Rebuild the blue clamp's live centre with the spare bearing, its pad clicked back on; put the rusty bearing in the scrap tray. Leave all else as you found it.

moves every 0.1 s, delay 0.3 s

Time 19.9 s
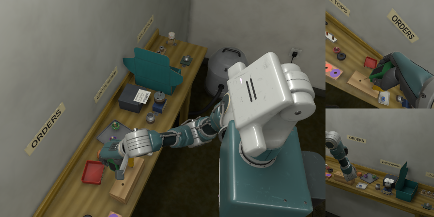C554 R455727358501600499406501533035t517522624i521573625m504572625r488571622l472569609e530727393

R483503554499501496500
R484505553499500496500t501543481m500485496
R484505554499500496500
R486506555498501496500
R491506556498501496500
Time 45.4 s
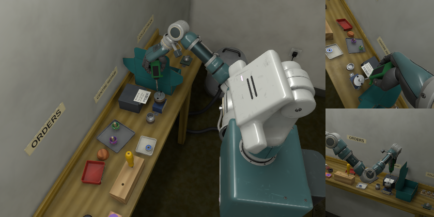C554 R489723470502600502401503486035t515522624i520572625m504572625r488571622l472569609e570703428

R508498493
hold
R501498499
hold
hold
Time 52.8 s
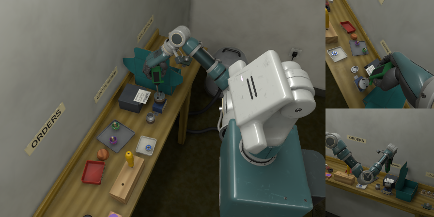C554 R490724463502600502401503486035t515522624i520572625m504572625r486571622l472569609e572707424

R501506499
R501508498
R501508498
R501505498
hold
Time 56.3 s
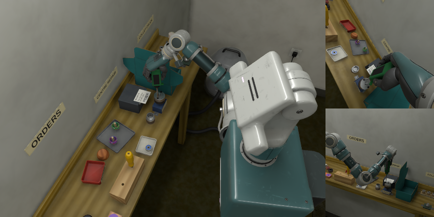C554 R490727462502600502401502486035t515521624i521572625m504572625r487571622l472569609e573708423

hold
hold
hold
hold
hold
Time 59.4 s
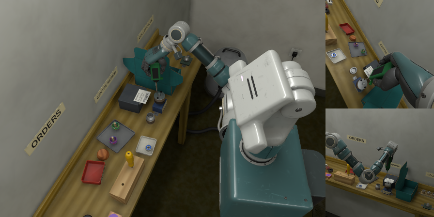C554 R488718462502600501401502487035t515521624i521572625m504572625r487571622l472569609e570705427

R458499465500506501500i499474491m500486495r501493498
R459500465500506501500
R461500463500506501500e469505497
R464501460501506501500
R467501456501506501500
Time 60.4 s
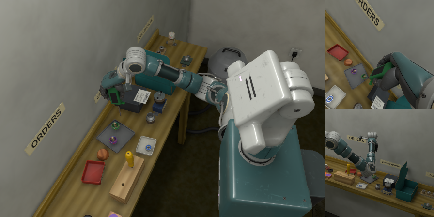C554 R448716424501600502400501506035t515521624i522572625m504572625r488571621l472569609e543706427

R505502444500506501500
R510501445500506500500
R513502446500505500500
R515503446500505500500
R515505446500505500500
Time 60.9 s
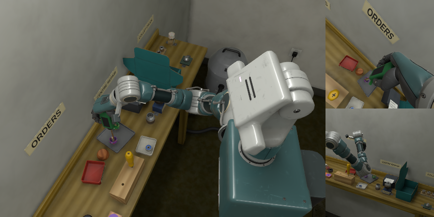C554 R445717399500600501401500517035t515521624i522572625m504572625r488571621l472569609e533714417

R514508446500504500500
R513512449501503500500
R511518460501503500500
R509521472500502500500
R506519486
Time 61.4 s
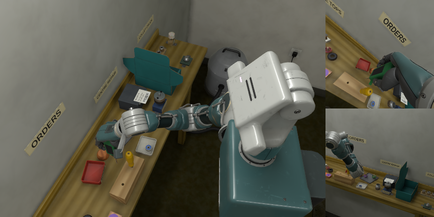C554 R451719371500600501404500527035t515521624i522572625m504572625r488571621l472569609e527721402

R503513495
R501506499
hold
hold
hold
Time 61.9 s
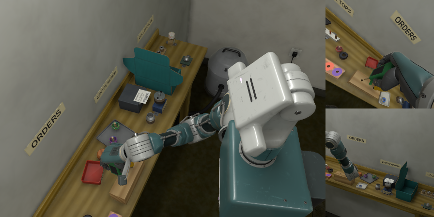C554 R456729356500600501405500530035t515521624i522572625m504572625r488570621l472569609e531726395

R502503497
R502507496
R502511496
R502511498
R502510499
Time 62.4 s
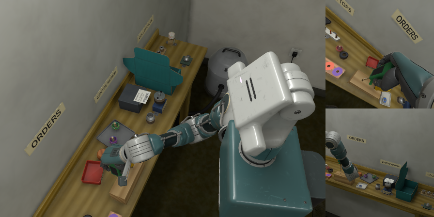C554 R456731355500600501405500530035t515521624i522572625m504572625r488570621l472569609e531726395

R501507499
hold
hold
R501499499
hold
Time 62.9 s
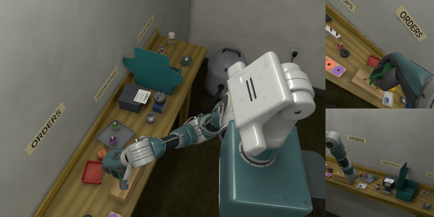C554 R456736355500600501405500530035t515521624i522572625m504572625r488570621l472569609e535727395

R501500499
R501506498
R501514498
R502524499
R502535500t505545481i498476493m501487497r500495499
R502542501
R499529501
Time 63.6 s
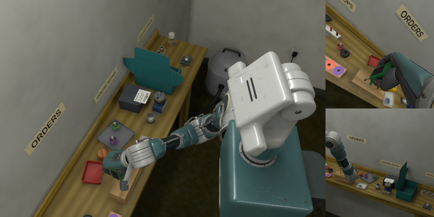C554 R456738355499600501405499530035t515521624i522572625m504571624r488570621l472569609e536727395

R501509499t502543481i498474492m501486495r501494499
hold
hold
hold
R500499499t500533488i500479495m501489497r500495499
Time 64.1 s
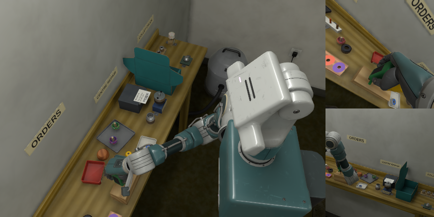C554 R456751355501600501405500530035t519523624i522574626m503572626r487569621l472569609e542728396

Rt500512498i500493499m500496499r500498500
Rt500499500i500501500m500501500r500501500l500501500
Rt500499500i499501500m500501500r500502500l500502500
R501499498t500499500i499502500m500502500r500503500l500503500
Rt500499500i500502500m500503500r500503500l500503500
Rt499495500i500506500m500506500r500507500l500507500
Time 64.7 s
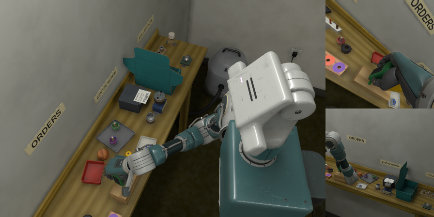C554 R456751355500600501405500530038t520520624i521575626m503572625r487569622l472569609e542728396

R501499499t497490500i500510500m501510500r500512500l500514500
Rt497486500i500514500m501514500r500514500l500518500
R501498499t497487500i500512500m501512500r500514500l501514499
R501491499t498492500i500505500m500507500
R501480499i500500499
R501464499l500501500e482497501
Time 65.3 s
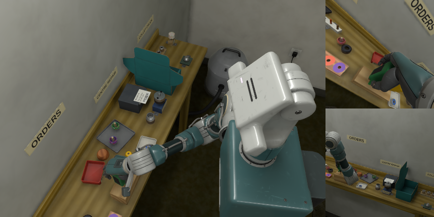C554 R456750355500600501405500530054t518513625i521584626m503581626r487580622l472581610e542728396

R500453499e474496499
R501452501500501500500e473495498
R503458506500502500500
R508472520500503500500
R514485536500504500500
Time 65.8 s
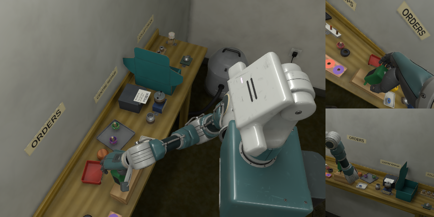C554 R456740355500600501405500530072t516503625i521590625m504590626r487591622l473592608e535727396

R518498548500505500500
R519505553500506500500
R519510554500508500500
R519511553500508500500
R519512552501509500500
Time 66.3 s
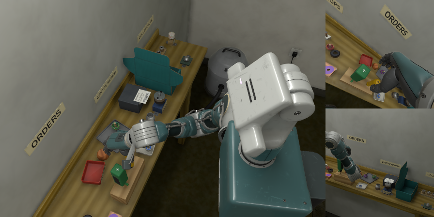C554 R460725369500600501407499536073t515503625i521591625m504590626r487591622l473591608e537724402

R519513552501509500500
R519514553500509500500
R519513553500510500500e541483511
R519513553501510500500e536485507
R518513553501510501500
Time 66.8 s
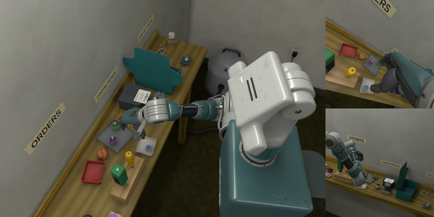C554 R470731398500600501413500549073t515503625i521591625m504590626r487591622l473591608e560718415

R519514553500510500500
R519513552500510500500
R518513552501509500500
R518514553501508500500
R518515553501508500500
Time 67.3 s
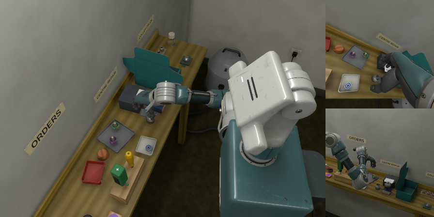C554 R478738424500600500422500563073t515503625i521591625m504590626r487591622l473591608e578711417

R518516552500508500500e508493503
R517517548500507500500
R516518543501505500500
R511518530501503501500
R506515517501502500500
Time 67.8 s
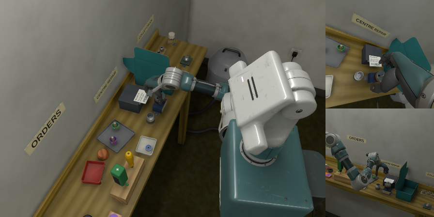C554 R487746452500600500433500574073t515503625i521591625m504590626r487591622l473591608e584708417

R502508506
hold
hold
hold
R501500499
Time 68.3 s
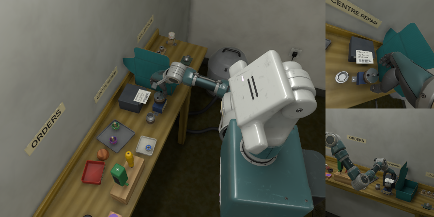C554 R493755469500600500438500579073t515503625i521591625m504590626r487591622l473591608e585708418

R501501499t500502500i500496501m500497500r500498500l500498501
R500506498t500504500m500496500r500496500
R500513498t500501500i500499500m501500500
R500520498t500511500i500494500m500498500l500499500
R500523498t499501500i500499500
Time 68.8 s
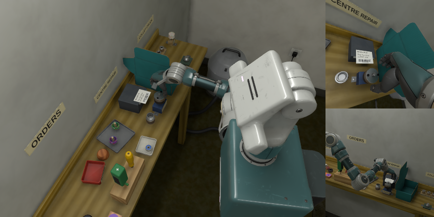C554 R493755469500600500438500579070t516503625i521589625m504589626r487590622l473590609e585708418

R500520498t500508500i500496500m500496499
R500513499t500497500i500502500m500499500
R501506499
Rm500501500
hold
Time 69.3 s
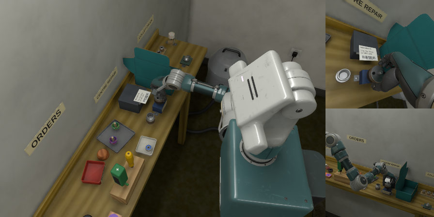C554 R493764469500600500438500579061t515509625i521585626m504586625r487587622l473589609e583711415

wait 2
R500500498
Rt500504500i500495500m500494500r500495500l500494500
Rt500510500i500490500m500489500r500489500l500489500
Rt500505500i500498500m500499500r500494500l500495500
Rt501517498i500494499m500498499
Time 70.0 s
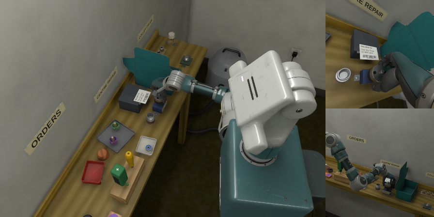C554 R493766469500600500438500579063t515508625i521586626m504586625r487587622l473589609e583712414

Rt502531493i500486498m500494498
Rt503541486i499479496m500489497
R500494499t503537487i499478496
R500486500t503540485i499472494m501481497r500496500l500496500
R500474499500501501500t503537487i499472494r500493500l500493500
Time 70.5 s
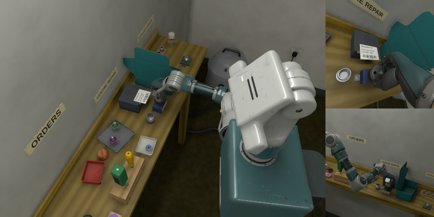C554 R493766469500600500438500579048t516518624i521581625m504582625r487580622l473582609e583712414

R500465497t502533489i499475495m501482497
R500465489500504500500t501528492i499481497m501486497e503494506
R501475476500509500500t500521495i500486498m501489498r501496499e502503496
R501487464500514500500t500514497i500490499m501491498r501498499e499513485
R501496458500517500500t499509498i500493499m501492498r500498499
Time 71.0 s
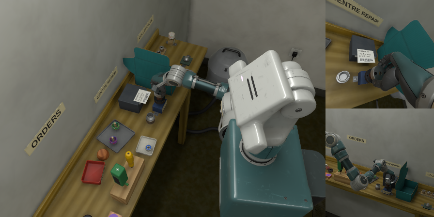C554 R493756468499600500439500579046t516519624i521579625m503581626r487575622l473576609e584710416

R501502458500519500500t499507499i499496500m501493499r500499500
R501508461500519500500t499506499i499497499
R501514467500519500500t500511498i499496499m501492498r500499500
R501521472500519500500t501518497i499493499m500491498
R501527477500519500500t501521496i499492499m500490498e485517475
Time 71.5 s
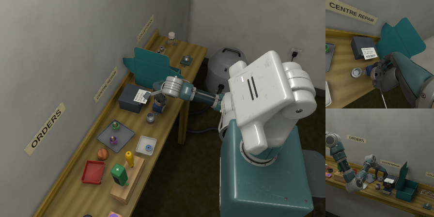C554 R494752452499600500461500592047t515517624i522577625m504581626r487572621l473575609e583716408

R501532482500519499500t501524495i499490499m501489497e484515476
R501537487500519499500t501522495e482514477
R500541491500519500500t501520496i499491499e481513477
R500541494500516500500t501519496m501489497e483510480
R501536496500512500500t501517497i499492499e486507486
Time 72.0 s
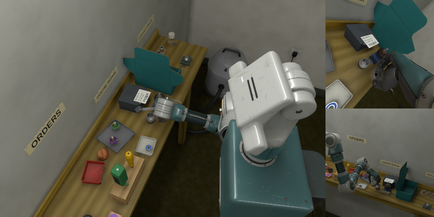C554 R494766438500600500498500600046t515518624i521577625m503581626r487571621l473575609e576726393

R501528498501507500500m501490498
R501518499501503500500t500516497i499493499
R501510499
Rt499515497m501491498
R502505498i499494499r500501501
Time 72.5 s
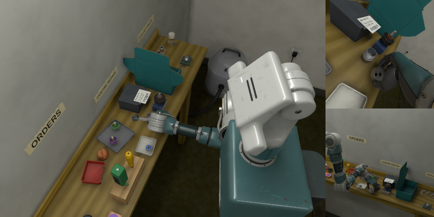C554 R494784436500600501521499598046t516517624i521577625m504581626r487571621l473575609e568731384

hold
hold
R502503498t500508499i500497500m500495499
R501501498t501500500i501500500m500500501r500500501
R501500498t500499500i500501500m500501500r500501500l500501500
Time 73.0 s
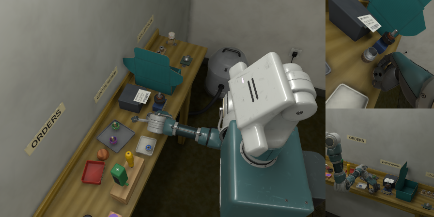C554 R494785436501600501521499598046t516517624i521577626m504580626r487571619l473575609e567732384

Rt500499500i499502500m500502500r500502500l500502500
Rt500498500i499502500m500502499r500503500l500503500
R501499499t500497500i500503500m500503500r500504501l500504500
R501492499t499491500i500509500m500507500r500513502l500512500
R501483499500499501500t499489500i500512500m500509500r500518502l500513499
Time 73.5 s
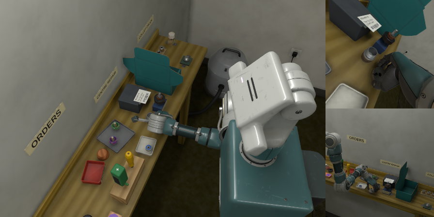C554 R494785436501600501521499598050t516515624i521578626m503582626r487571619l473576609e567732384

R501470500500495502500i500509500m501506500r500516501
R501460500500490503500m501501500r500508500l500504499e516493513
R501457502500486503500r500502500e520490518
R502460505500484504500m500499500e522488520
R501464509500483504500m500500499e523486521
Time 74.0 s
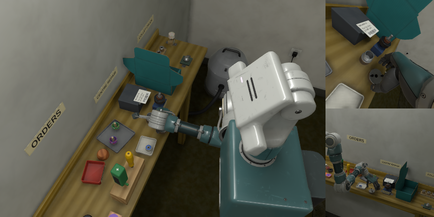C554 R494776436499600501516500599072t515504624i521591626m504591626r487590621l472591608e569731384

R501468512500482505500
R500474517500482505500i500499500
R500480521500482505500
R500487526500482504500
R500494530501482504500
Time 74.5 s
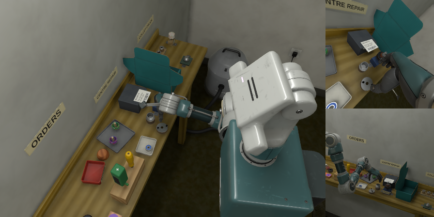C554 R494757441491600499486499599073t515503624i521591626m504590625r487591621l472592608e580725394

R500501533501483505500
R500506534500483505500
R500509535500484505500e509475527
R500510534501486504500
R501511526501490503500
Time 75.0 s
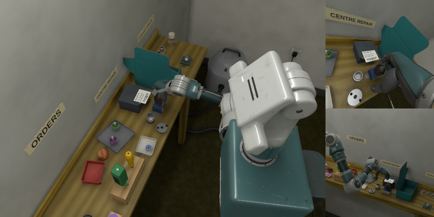C554 R494753454485599496458497591072t515503624i521590626m504590625r487591621l472592608e590714406

R501510516501494502500
R500507506500497501500
hold
hold
hold
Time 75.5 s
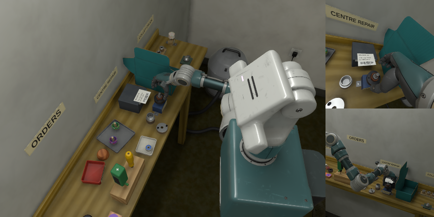C554 R493759470479598493439493579072t515503624i521590626m504590625r487591621l472592608e592705417

hold
hold
R500500499
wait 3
Ri500501500m500499500
Rt499497500i498505500m500488498r500493500l500499500
Rt499491500i496510499m500468483r501469490l502481503
Rt500487499i495513498m501457461r502452466l506455490
Rt501489499i496511498m502468455r502460450l507448465
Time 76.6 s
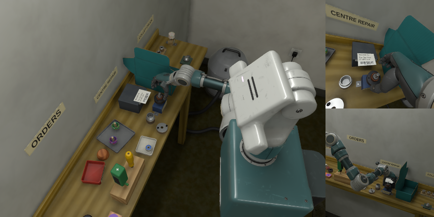C554 R493759470479598492439493579072t515503624i521590626m504590625r487591621l472592608e591704417

Rt501493499l504469451
Rl500493465
Rm500499495l499502483
Rr500500498l500501496
R500500499t499510502i499494502r500500496l501500497
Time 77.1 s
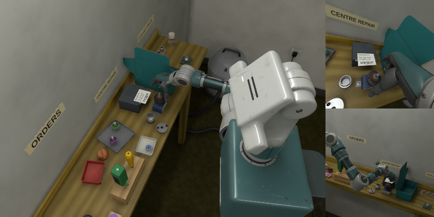C554 R493759470479598492439493579071t515489623i516606624m506544579r490540574l479536577e592704417

R500502499t499516502i499489502
R500504499t500516499i500489502
R500504499t500511495i500488498
R500504499t500509489i500490493
R500504499t501510484i500490488
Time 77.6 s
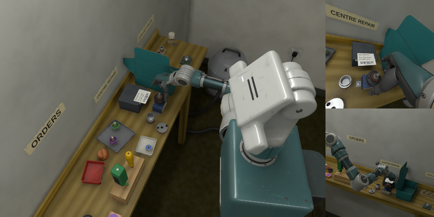C554 R493760470479598492439493579061t515496625i515600625m506543574r490540567l479539560e591704417

R500504499t501510487i501489484
R500503498t501508492i502490488
R500503498t500503497i501492494
R500504499t500504499i500498499
R500504499t500502499i500498499
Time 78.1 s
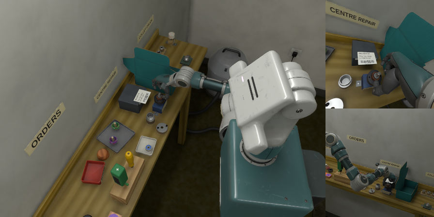C554 R493762470479598492439493579032t516515609i515581614m506543574r490540567l479539560e591705417

R500504499t500508498i501493497m500500498r500501498l500500498
R500503499t500501500i500499500m501500500r500500499l501500500
R500504499t501504499i501495499m500500499r500500498l500500499
R500504499t500498501i499503502m500500501r500500501l500500501
R500504499
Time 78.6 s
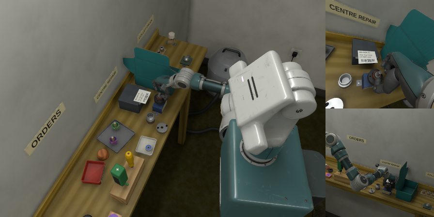C554 R493764470479598492439493579021t516522606i517572607m506543574r490540566l479539559e590706416

R500503499
R500504498i500501500
R500504498t500499500
R500504499
R500504499
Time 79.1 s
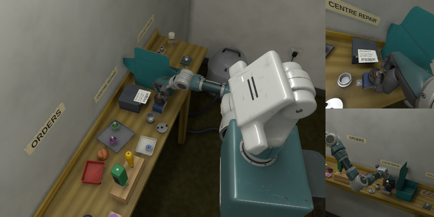C554 R493766470479597492439493579020t516522606i517572608m506543574r490540566l478539559e590707416

R500506499
R500508499
R500509499501500500500
R500507499
hold
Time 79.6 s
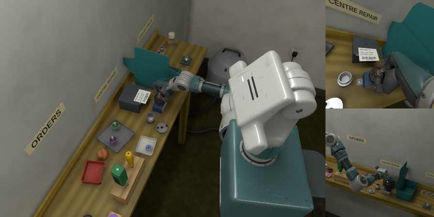C554 R493769470479598492439493579021t516521606i517572608m506543574r490540566l478539560e589708415

hold
Rt500502501i500497500
Rt501504501i501495500
hold
Rt501504500i501495500
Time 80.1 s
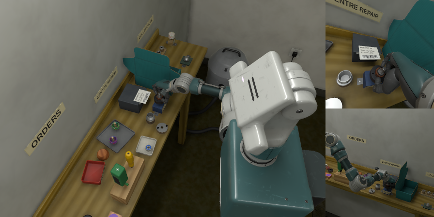C554 R493772470479598493439493579021t516521606i517572608m506543574r490540566l478539560e588709415

Ri500495500
Rt499498500i499500500
Rt500507498i501492496m500500499r500500498l501500499
Rt501517494i503484491m500500497r500500497l501500497
R501500498t502524490i505478487
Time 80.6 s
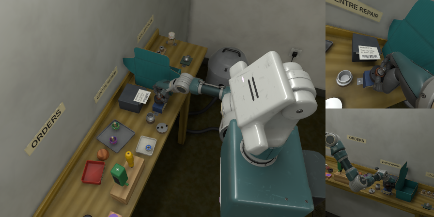C554 R493772470479598493439493579015t518525606i517567608m506543574r490540566l478539560e588709415

R501498499m500500497r500500497l501500497
R500495499t502525488i505476486m500500497r500500497l501500498
R500488499t502523489i505477487m500500497l500500498
R500480498t502519491i504481490m500500497r500500497l500500498
R500475493500503501500t502522489i504480488m500500497l500500498
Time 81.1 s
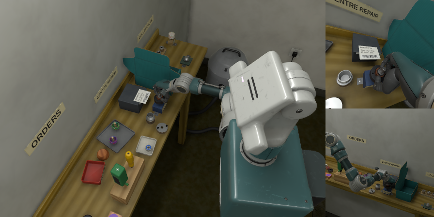C554 R493772470479598493439493579014t517526607i517566608m506544570r490540563l479539556e588709415

R500479486500506500500m500500497r500501497l500501498
R500488479500511500500t501517492i503484491m500500497r500501497l500501498
R500497474500515500500t501520490i502481489m500500497l500501498
R500504472500518500500t502522488i502479487m500501498r500501498
R499506472500518500500t502524487i503477485l500501499
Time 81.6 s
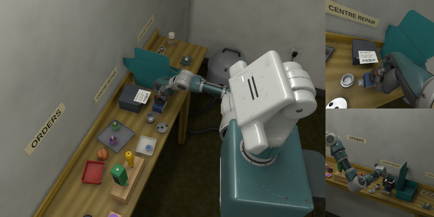C554 R493763467479598494443493582014t518526607i519566608m506544566r490540559l479540553e591709413

R499508474500518500500t503525486i503476484m500501499r500502499e485524464
R500508476500518500500e483521465
R500508476500518500500e481519465
R499508476500518500500e480517466
R499509475501519500500e483512473
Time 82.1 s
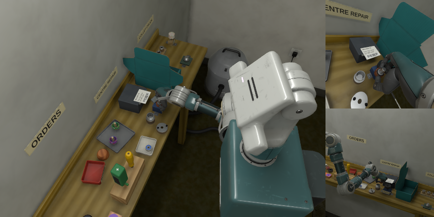C554 R493765454478597501472493596014t518526608i518566608m506545563r490542556l478541551e586723394

R500510475501518499500e487508481
R500511475500517500500e491505487
R500513476500515500500e493503491
R500513481500512500500e496501499
R501511487500508500500e499500505
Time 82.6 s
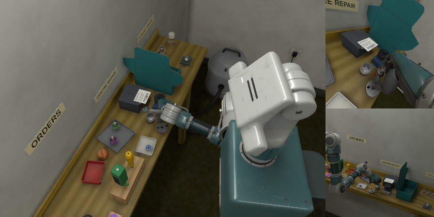C554 R493770443479598508502492600014t520526608i517566608m506545563r490543556l478541551e577730377

R501506494e501499506
hold
hold
Rt499525486i505477485
R500500499
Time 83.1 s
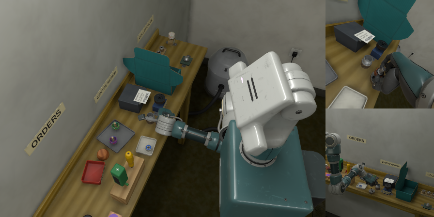C554 R493775435481597511521493598014t520526608i517566608m506545563r490543556l478541551e576731376

R498504498498500499500e497500506
R497508497496500498500e495500512
R497511498496500497500e497498516
R499513499497500498500e497498512
R500511499e498499505
